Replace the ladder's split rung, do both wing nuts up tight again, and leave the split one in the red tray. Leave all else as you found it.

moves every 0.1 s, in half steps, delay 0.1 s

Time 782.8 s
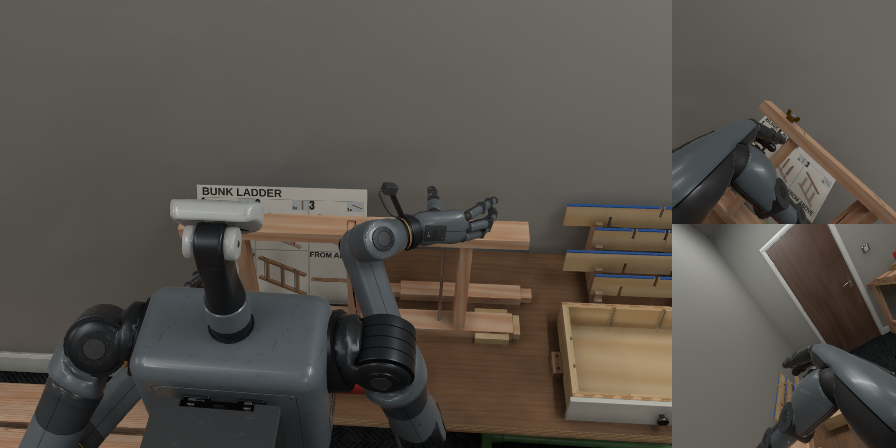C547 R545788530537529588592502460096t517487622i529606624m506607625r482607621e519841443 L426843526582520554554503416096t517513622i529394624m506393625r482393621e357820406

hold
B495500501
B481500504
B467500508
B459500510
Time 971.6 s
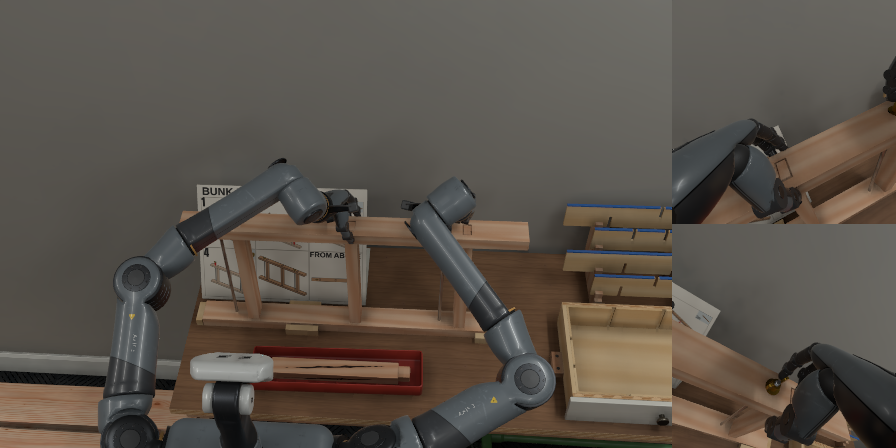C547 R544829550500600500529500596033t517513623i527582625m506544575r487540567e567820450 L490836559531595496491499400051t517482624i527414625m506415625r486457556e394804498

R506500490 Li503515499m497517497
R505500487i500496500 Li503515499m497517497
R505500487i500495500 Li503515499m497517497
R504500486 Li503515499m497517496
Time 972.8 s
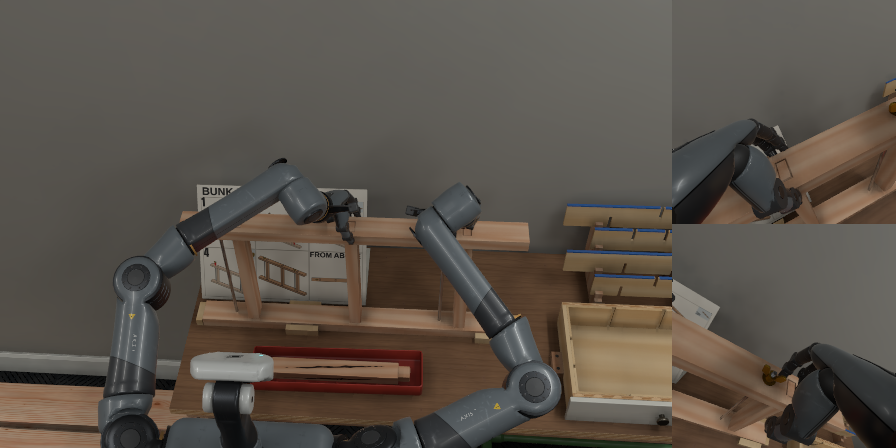C547 R545829546500600500529500596033t517513623i527581625m506544575r487540567e568820445 L490836559531595496491499400051t517483624i527415625m506415624r486457556e393804498

Li503514499m497516497
Ri499490499 Li503514499m497516497
R500500494 Li503514499m497516497
R499500482497500501500i499489499 Li503514499m497516497
R495500474 Li503513499m497515497
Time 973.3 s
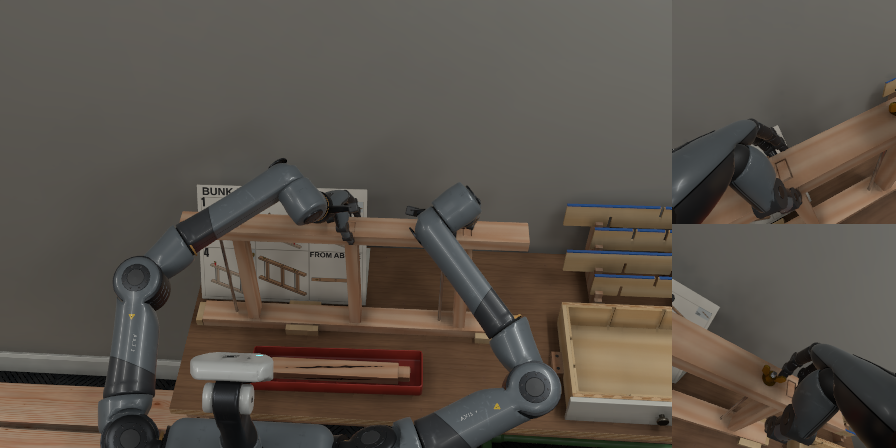C547 R545829546500600500529500596033t517513623i527581625m506544575r487540567e568820445 L490836559531595496491499400051t517483624i527415624m506415624r486457556e393804498

R495502481 Li503513499m497515497
Ri499485499 Li503512499m497514497
R498502495i499483499 Li503511499m497513497
Ri498482499 Li503511499m497513497
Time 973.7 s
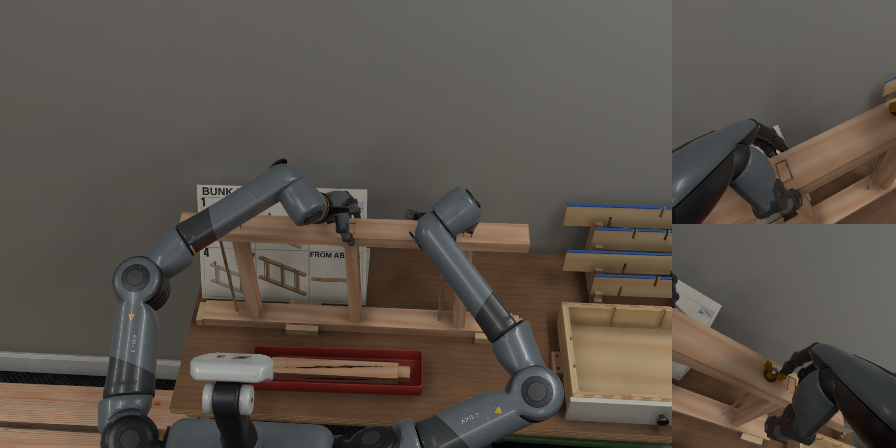C547 R545829543500600499529501596034t517513623i527585625m506544575r487540567e569819443 L490836558530595496490499400051t517484624i527417624m506417624r486457556e393804498

Ri498481498 Li503511500m497513498
Ri498480498 Li503511500m497513498
R499502497i498480498 Li503511500m497513498
R502502501i498479497 Li503512499m497514497
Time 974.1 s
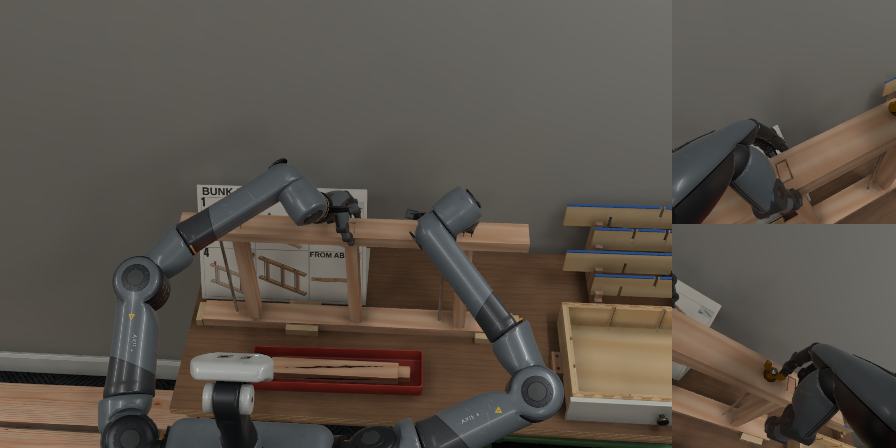C547 R545829543500600499529501596034t517513623i527584625m506544575r487540567e569819443 L490836558530595496490499400051t517484624i527416625m506417624r486457556e393804498

R503502508 Li503512499m497514497
R505500513i498481497 Li503512499m497514497
R506490511 Li503511499m497513497
R501476507i499489498 Lt504466490i503512499m497514497
